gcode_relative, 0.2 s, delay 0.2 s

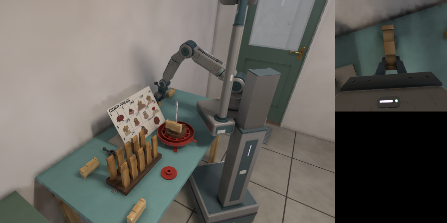R 506 431 52, 31 20 -93, 55 -84 0, 26. Base. Camera -982 698 894, 83 -20 -53, -22 -97 1

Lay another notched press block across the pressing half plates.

G91 G1 X-17.7 Y-18.5 Z17.6 A-0.1 B-0.2 C13.1 S15.8
